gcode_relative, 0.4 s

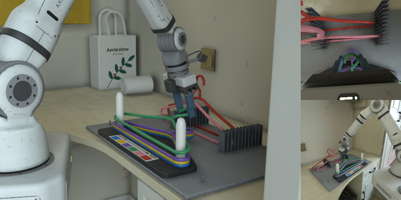R 507 316 106, 22 9 -97, 36 -93 0, 49. Base. Camera 225 -839 413, 14 96 -22, 99 -15 0

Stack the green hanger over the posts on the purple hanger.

G91 G1 X2.2 Y1.1 Z-41.9 A0.8 B-1.9 C0.1 S39.0
